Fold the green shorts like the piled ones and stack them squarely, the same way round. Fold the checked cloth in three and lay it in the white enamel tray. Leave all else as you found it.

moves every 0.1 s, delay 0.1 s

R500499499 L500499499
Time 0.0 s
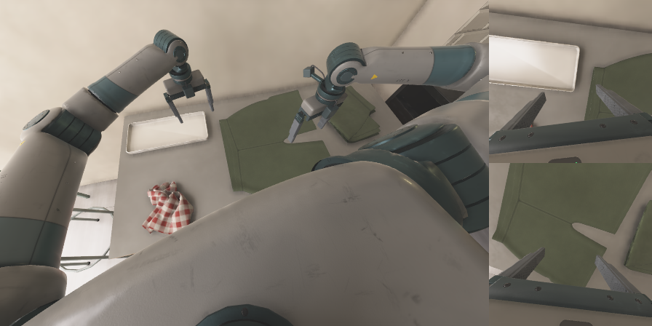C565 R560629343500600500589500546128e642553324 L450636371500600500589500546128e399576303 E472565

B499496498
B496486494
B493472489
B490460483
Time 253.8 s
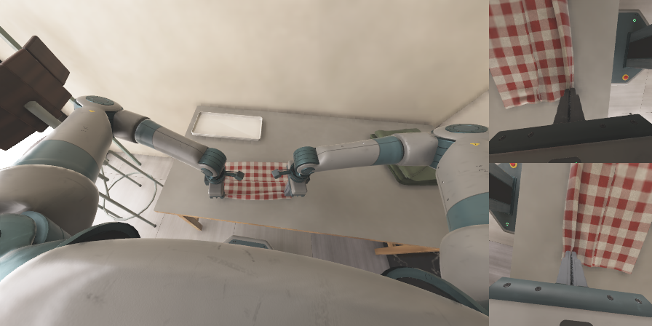C558 R548671318500600498500502600002e628576308 L476671316499600498500498400002e398579338 E508558

R499484507490499500500 L501484507490500499500
R499483508489499500500 L501485508489500500500
R499485509488500500500 L501485510488499500500
R500486510488500500500 L501486511488499500500
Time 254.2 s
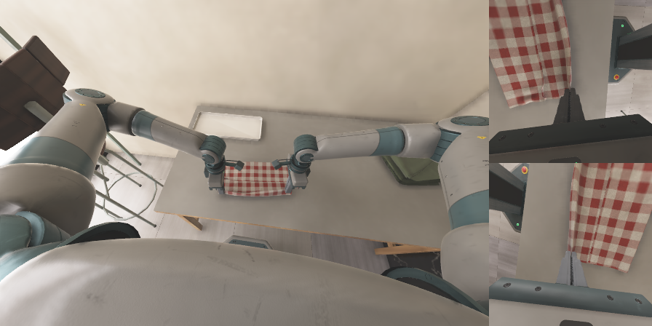C558 R549666320500599486499514599002e626570311 L476666319500599486500486401002e397573339 E508558

R499487511488500500500 L501487512488500500500
R500488511488500500500 L501488513488500499500
R499489512489500500500 L500489514488500499500
R499490513489500500500 L500490514488500500500
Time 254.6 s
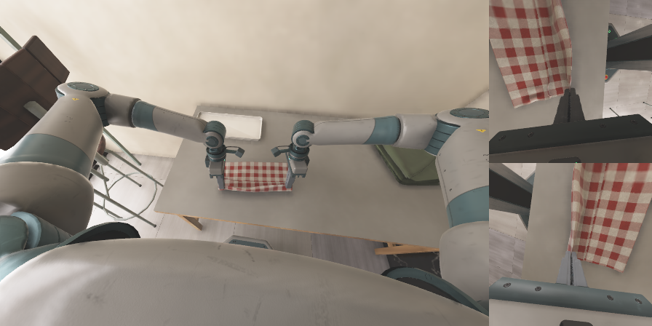C558 R548663323500596474500526596002e623569314 L477663323500596474500474404002e396570339 E508558

R499492514488500500500 L500493515488500500500
R500495514488500500500 L501495515488500500500
R500498514488500500500 L500498515488500500500
R500499514489500500500 L500499515489500500500
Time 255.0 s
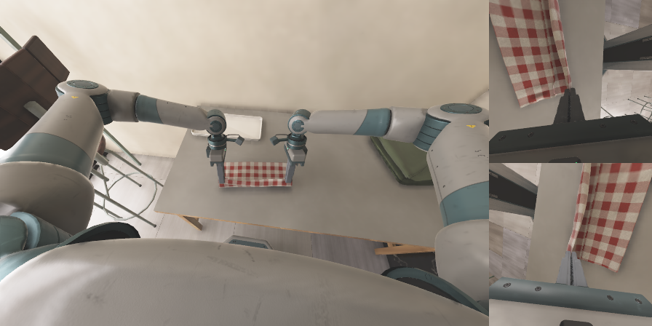C558 R548660328500592461500539592002e619569317 L477660328500592460500460408002e398570340 E508558

R500500514489500500500 L500500515489500500500
R500501514489500500500 L500501515489500500500
R500502514488500500500 L500502515488500500500
R500503514488500499500 L500503515488500500500
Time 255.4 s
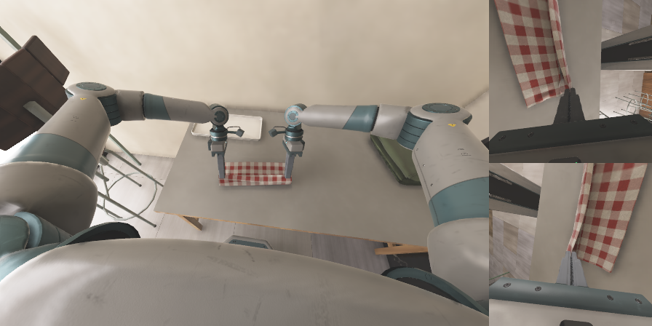C558 R548660333500586449500551586002e612571320 L477660333501586448500448414002e401572341 E508558

R500504514489500499500 L500504515489500500500
R500505513491500499500 L500505515490500500500
R500507512492500500500 L500508513491500500500e524511505
R500509511493500500500 L501509512493500500500
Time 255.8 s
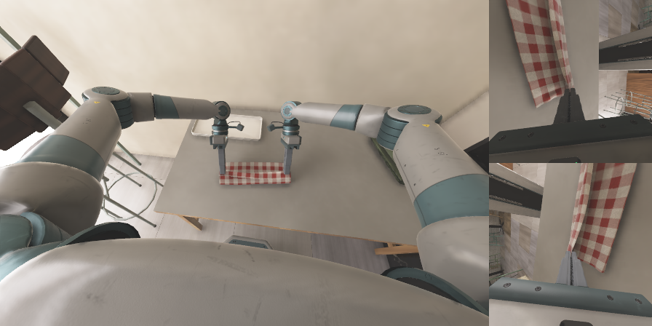C558 R548662339500577437500563577002e601577324 L477662339501577436500436423002e409577343 E508558

R500510509494500500500 L500510510494500500500
R500510507495500500500 L500509508495500500500
R500508504496500500500 L500507505
R500505503497500500500 L500505503498500500500
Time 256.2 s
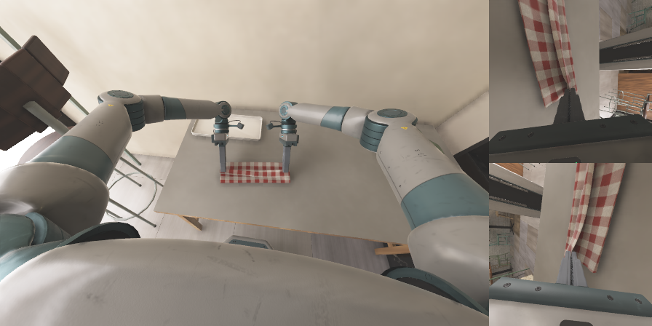C558 R548665342500573432500568573002e594580325 L477665342501572431500431428002e414579343 E508558

L500503501
R501501499 L500501500499500501500
hold
hold
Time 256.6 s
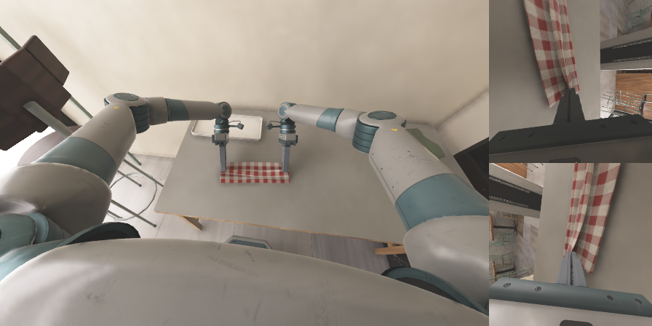C558 R548666343500571430500570571002e591582325 L477667343501571429500429429002e416581343 E508558

hold
R500499499
hold
R500499500 L500500500
R500500502 L501500501500501500500
R500501503499500500500 L501501502
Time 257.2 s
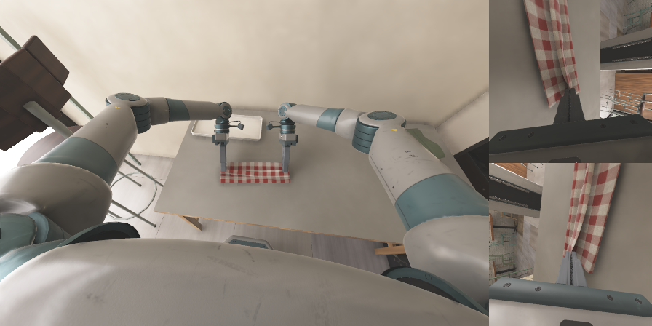C558 R548667343500571430500570571002e591582325 L477667343500570429501429430002e416581343 E508558

R500501503 L501501502
R500501502
R500500501 L500500500
R500499499501500500513 L500498499501500500513
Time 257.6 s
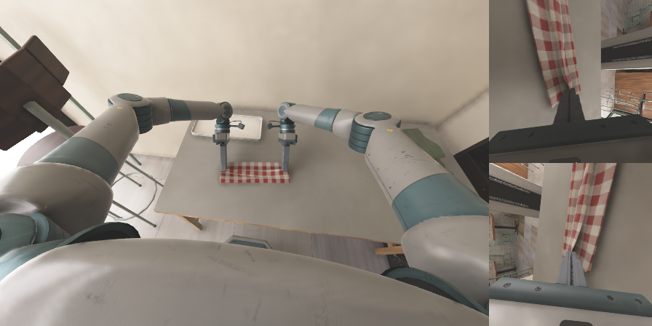C558 R548667344500570429500571570002e589583326 L477667344500570429500429430002e418582343 E508558

R500497498e499495502 L500497498
R501495497500500500505e499495502 L500495497500500500516
R501494497 L500495497
R500495498500500500500 L500495498
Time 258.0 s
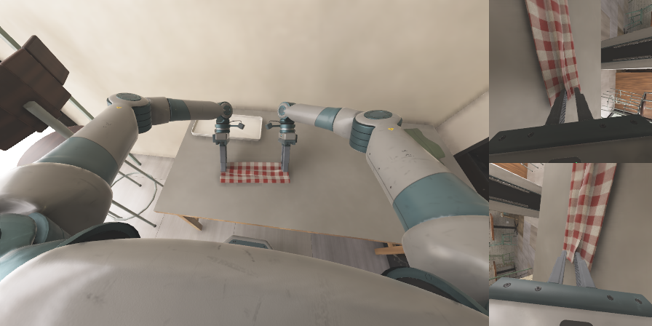C558 R548667344500571429500571571021e589581326 L477667344500571429500429429021e417581344 E508558

R500496499 L500496500
R500497502 L500497502
R500497504 L500497504
R500497507 L500497507501500500500
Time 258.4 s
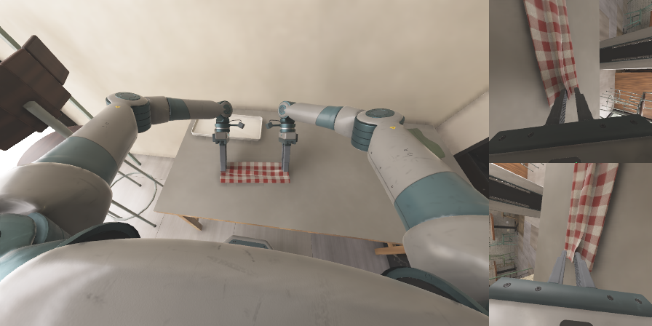C558 R548666344500571429500571571021e590581326 L477666344500570429500429430021e417581344 E508558

R500498509501500500500 L500498509
R500498512502500500500 L500498512502500500500
R500497515503500500500 L500497515503500500500
R500496518504500500500 L500496518504500500500
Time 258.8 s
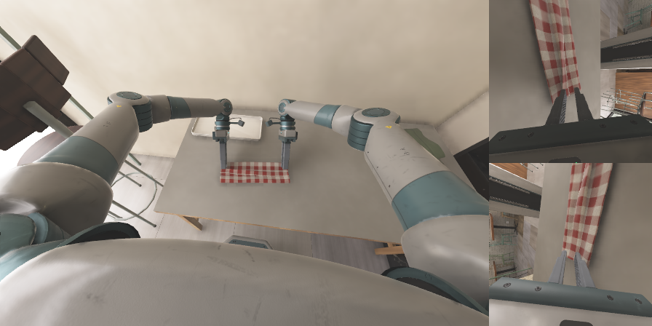C558 R548665348500571430500570571021e586580327 L477665348500571430500430429021e419580344 E508558

R501495519506500500500 L500495520506500500500
R501495519508500500503 L501495521508500500503
R500493519509499500500 L501493520510500500500e502487505
R500492517512499500503 L500491517512500500505e495483504
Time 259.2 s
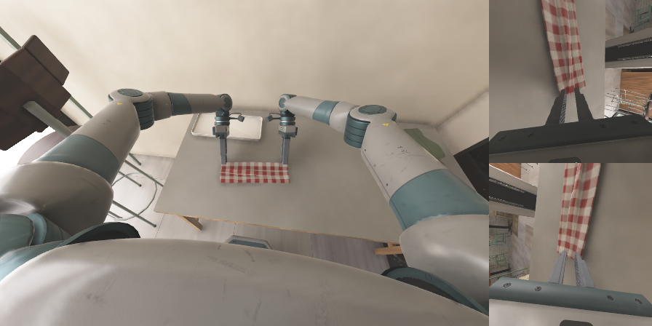C558 R548664354500575434500566575024e585579328 L477664354500575434500434425022e420578345 E508558

R500489513515500500500 L500488511514500500500e484479501
R501485509516500500504 L500486504516500500503e478478500
R500482505516500500500 L501482500516500499500
R500481503514500500500e527476496 L501482499515500499500
